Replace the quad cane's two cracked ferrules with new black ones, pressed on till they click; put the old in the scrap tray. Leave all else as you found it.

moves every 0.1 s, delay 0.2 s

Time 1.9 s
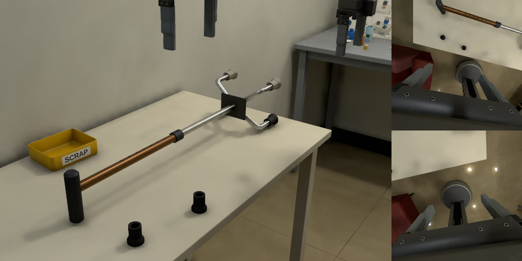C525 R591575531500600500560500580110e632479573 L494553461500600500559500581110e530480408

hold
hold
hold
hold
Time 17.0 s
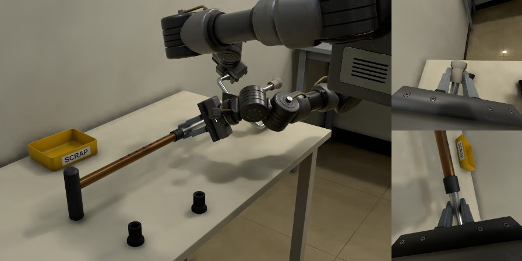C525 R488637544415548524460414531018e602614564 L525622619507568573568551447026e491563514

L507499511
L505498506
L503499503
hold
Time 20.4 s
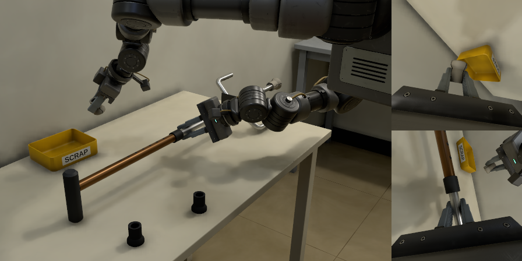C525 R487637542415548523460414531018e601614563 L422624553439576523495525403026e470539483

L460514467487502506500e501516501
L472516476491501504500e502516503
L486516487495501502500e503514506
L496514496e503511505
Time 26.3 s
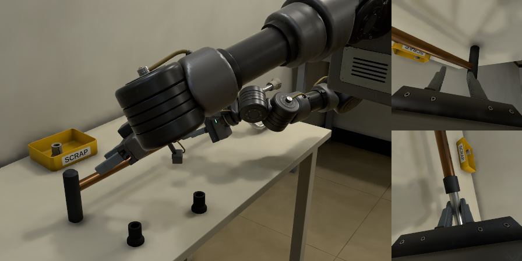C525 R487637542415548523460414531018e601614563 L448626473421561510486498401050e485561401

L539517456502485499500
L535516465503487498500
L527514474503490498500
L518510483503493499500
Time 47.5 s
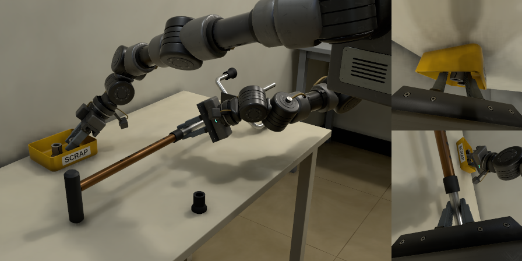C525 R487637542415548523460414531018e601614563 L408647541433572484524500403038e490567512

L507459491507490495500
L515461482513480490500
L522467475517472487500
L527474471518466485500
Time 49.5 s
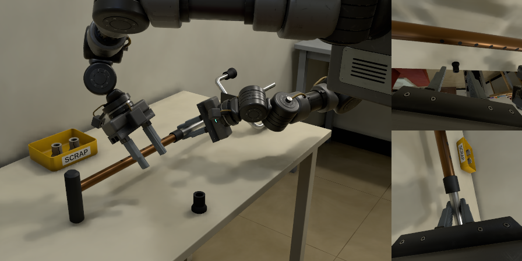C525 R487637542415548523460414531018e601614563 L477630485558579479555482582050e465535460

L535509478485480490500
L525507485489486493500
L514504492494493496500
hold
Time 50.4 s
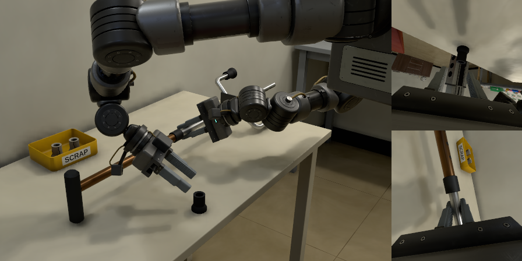C525 R487637542415548523460414531018e601613563 L495635473577561485519500598050e466546446

L517528500
L513522498
L509515498
L505507499
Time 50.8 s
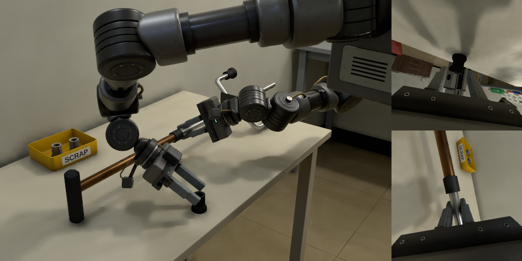C525 R487637542415548523460414531018e601613563 L500645474578561485519500598050e467553448

hold
hold
L501499500500500500460
L501499500500500500460
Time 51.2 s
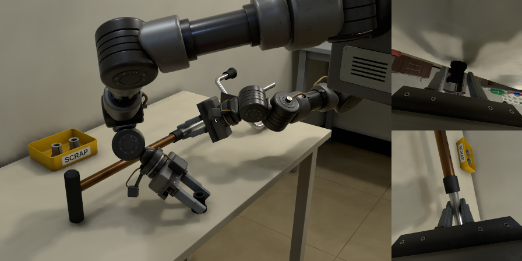C525 R487637542415548523460414531018e601613563 L503649473577561485519500598050e467556448

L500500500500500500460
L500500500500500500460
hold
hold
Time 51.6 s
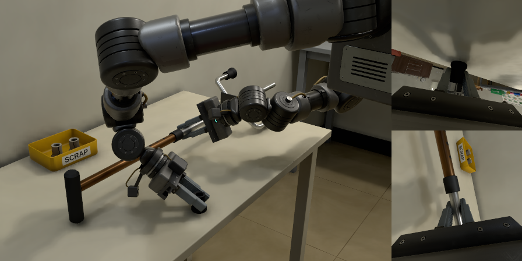C525 R487637542415548523460414531018e601613563 L503649473578561485519500598027e467556448

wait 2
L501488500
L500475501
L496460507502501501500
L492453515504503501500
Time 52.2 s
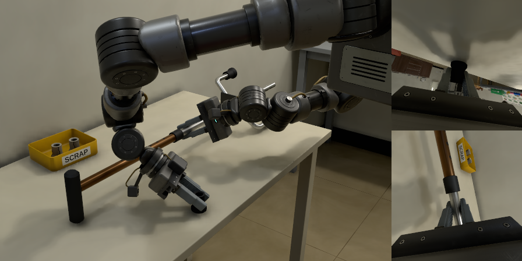C525 R487637542415548523460414531018e601613563 L503648473578561485519500598026e467555447

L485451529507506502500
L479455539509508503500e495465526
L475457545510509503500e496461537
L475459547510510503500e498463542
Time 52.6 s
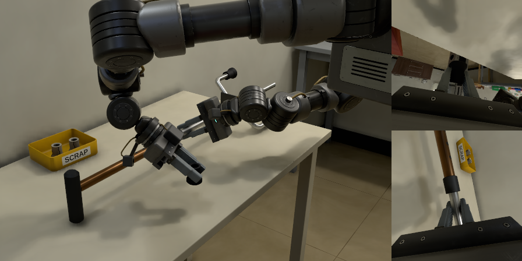C525 R487637542415548523460414531018e601613563 L499631479576564486523495597027e466545445

L479463551513511504500e503463543
L483468556516513505500
L489476561518516506500
L495485565520518506500
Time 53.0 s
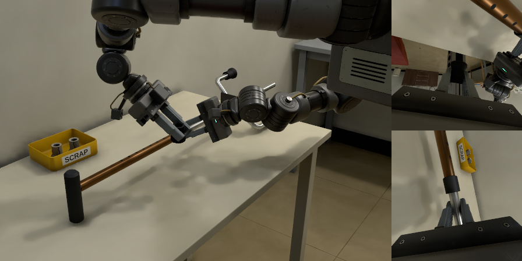C525 R487637542415548523460414531018e601614563 L490615498571569486536482591026e466530461

L503493567522519506500
L510497567523519507500
L518501565523519507500
L524503564523519506500
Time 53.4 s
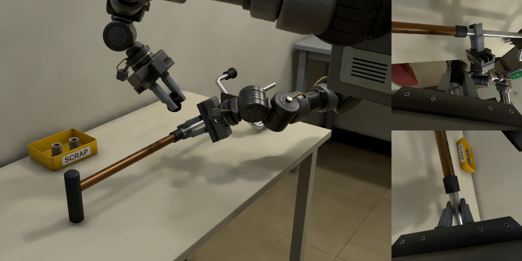C525 R487637542415548523460414531018e601614563 L487608524562577489559463572026e469523479

L530505563523519505500
L534506561523519505500
L539507557523518505500e511507525
L543506554522518505500
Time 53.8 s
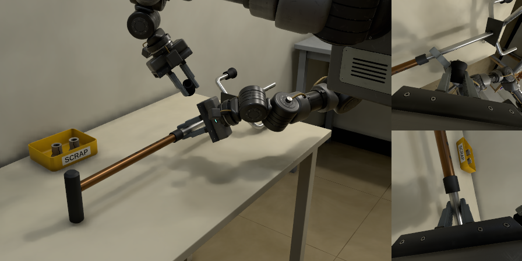C525 R487637542415548523460414531018e601614563 L496609549554584499577450539026e474524492

L547505551522517505500
L550504549521517504500
L553504546521516503500
L555502543521516503500e516510525
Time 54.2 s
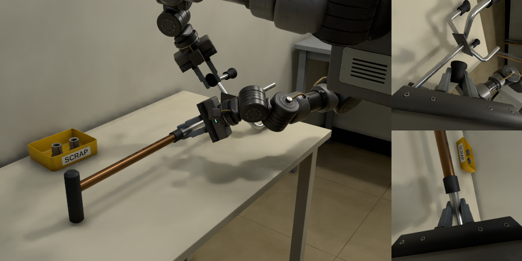C525 R487637542415548523460414531018e601614563 L512611571550586511586449503026e479527503

L557501539520515503500e517507525
L560499536520515503500
L561499534519514503500
L561499531519513503500
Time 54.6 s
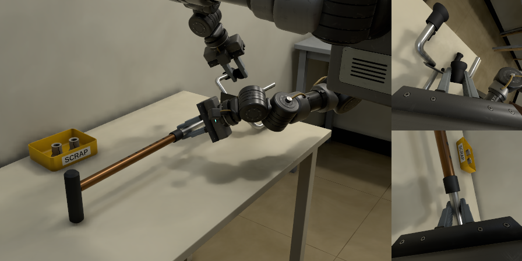C525 R487637542415548523460414531018e601614563 L534612589551583523585457470026e486531514

L553507522516511502500
L543517512512508501500e515519516
L526523502507504500500e509517509
L511524495503502500500e503516503
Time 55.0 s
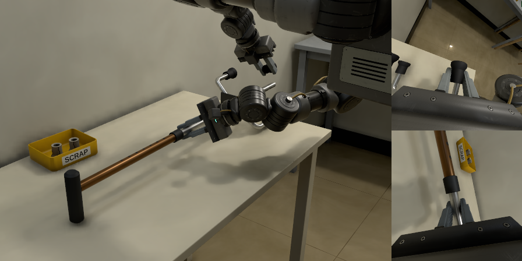C525 R487637542415548523460414531018e601614563 L557613600553578533578470445026e495536523

L502518492e498514498
L499511493
L499503496
hold
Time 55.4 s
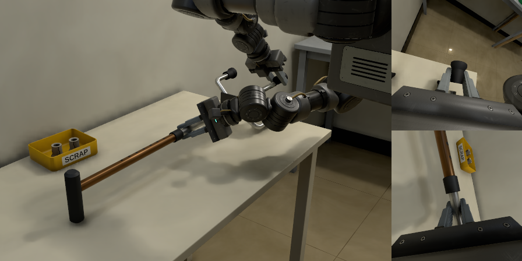C525 R487637542415548523460414531018e601614563 L564622600554576536576474440026e497542525

hold
hold
L497501497499499501500
L495501495
L494501494
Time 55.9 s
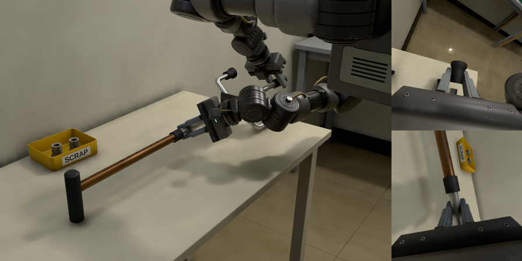C525 R487637542415548523460414531018e601614563 L564623599554576536576474440026e497543525

L496500495
L497500495
L498499495
L497499495
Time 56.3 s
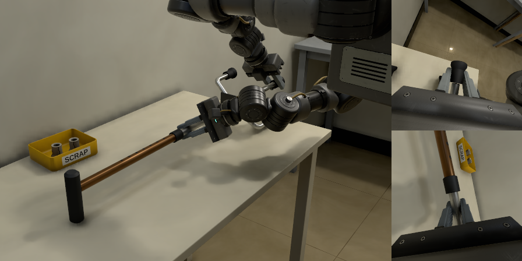C525 R487637542415548523460414531018e601614563 L561623597554577535576474441026e495543523

L496500494
L496500494
L497500494
L498500495
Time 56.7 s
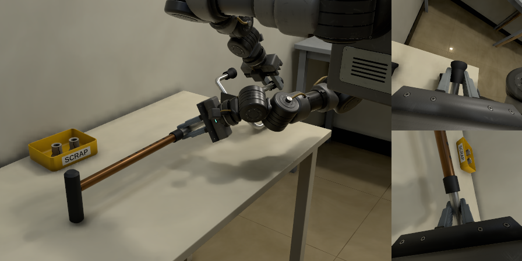C525 R487637542415548523460414531018e601614563 L560623595554577535576474441026e493543521

hold
hold
hold
L498499496
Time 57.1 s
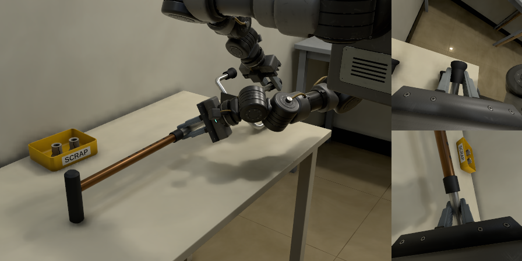C525 R487637542415547523460414530018e601614563 L559623594554577535576474441026e492543520

R502497500 L496499493
R504497503 L494500491
R506498505 L494500491
R507498509 L492501490499500501500
R509499512 L490502489
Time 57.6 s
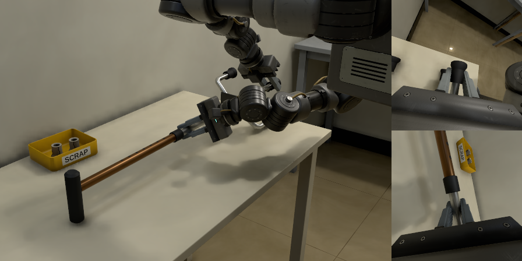C525 R487637542415548523460414531018e601614563 L558623592554576536576474441026e490543518

R510499513 L488503490
R510500513 L487504489
R510500513
L486505491
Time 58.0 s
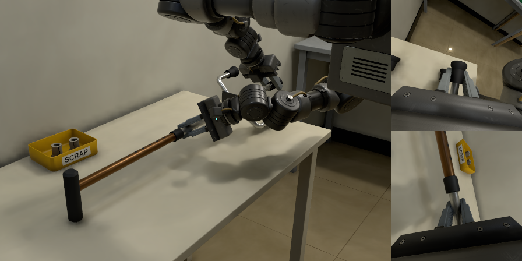C525 R487637542414547521460414531019e602614564 L559622591555576536576474440026e490543517

R507501509 L488505494
R504500505 L491505498e499496498
R502500502 L494504501
R501499498 L496502503
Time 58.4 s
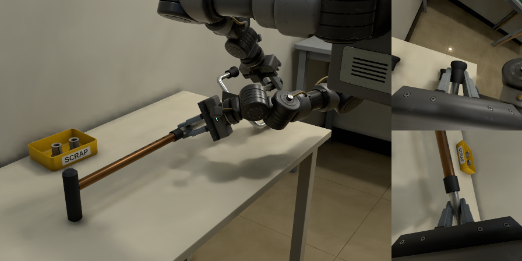C525 R487637542414547520460414531018e602614564 L559622591555576536575474440026e490543518

R500498497 L499500503
L500500502
hold
hold
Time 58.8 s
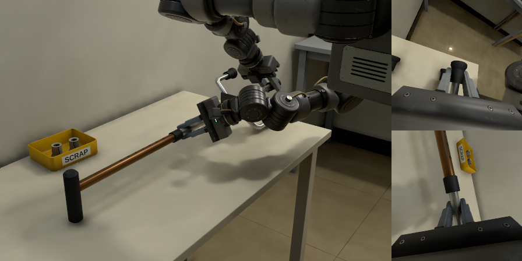C525 R487637542415548522460414531018e601614563 L557623592554576536576473441026e490543518

R501498499 L501500500500500501530
R502498500501500500538 L500500499
hold
hold
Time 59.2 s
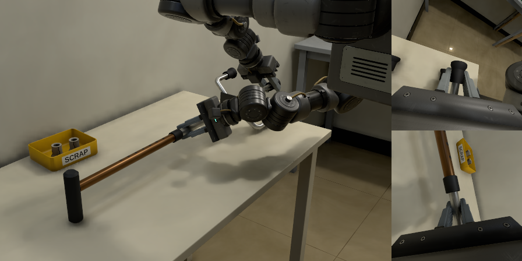C525 R487637542415548522460414531018e601614563 L557623592554576536577474441034e490543518

hold
hold
hold
L500498500
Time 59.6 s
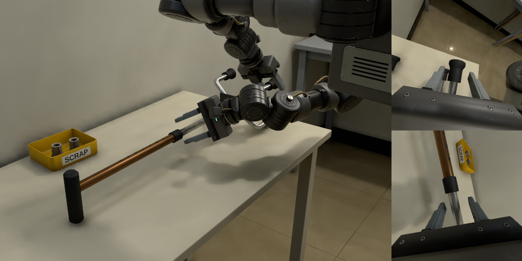C525 R487636542415547522460414530056e601614564 L557623591553577536577474441056e490543518

L498490501
R502499500 L496480503
R508496498 L494468505
R516491496 L493459506e498469497
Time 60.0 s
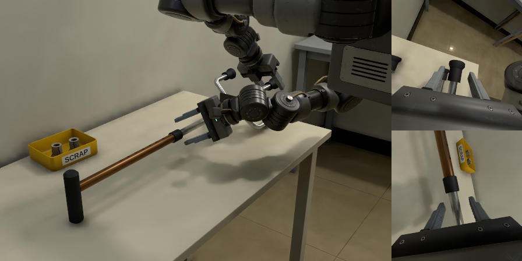C525 R487637542415547522460414530056e601614564 L557621592553577536577474441056e490542518

R525486494 L493454506
R531482492 L495454504
R534480491 L497463503
R533482492 L498477501
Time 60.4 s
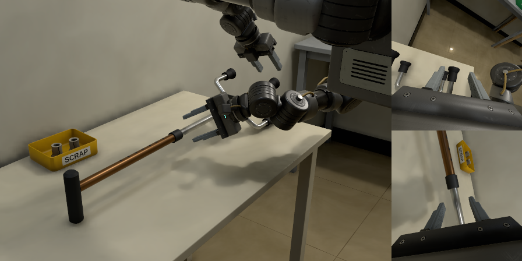C525 R494633540415548522460414530056e603615566 L554605594553577536577474441056e489531517

R525486494 L498489501
R516491496
R508496498
hold
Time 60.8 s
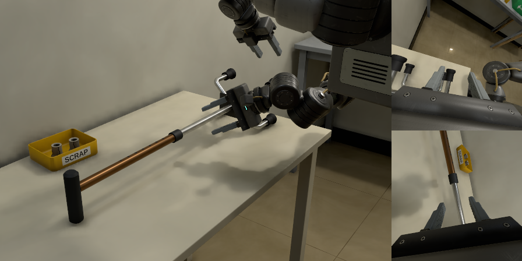C525 R506626537415547522460414530056e603614571 L553596594553577536577474441056e489524515

hold
hold
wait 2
R499501500
hold
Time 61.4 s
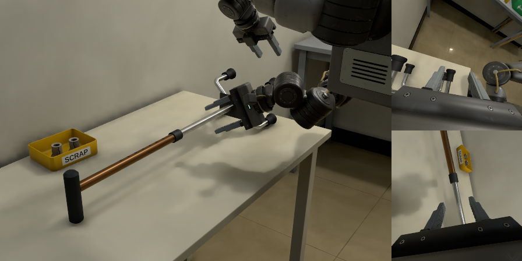C525 R507625537415548522460414530056e602613571 L553596595553577536577474441056e489524515

L500501500
hold
L500500500
hold
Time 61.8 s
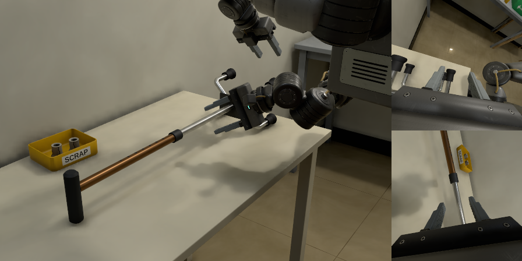C525 R507626537415547522460414530056e602613571 L553596595553577536577474441056e489524515

hold
hold
hold
hold
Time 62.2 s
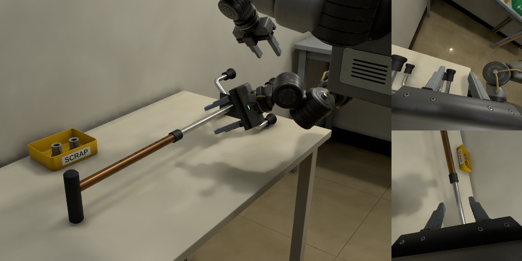C525 R507626537415547522460414530056e602613571 L553596595553577536577474441056e489524515

hold
hold
hold
hold
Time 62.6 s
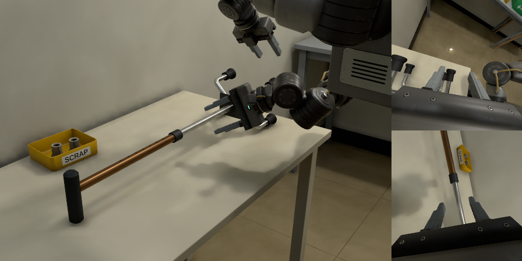C525 R507626537415547522460414530056e602613571 L553596595553577536577474441056e489524515

done
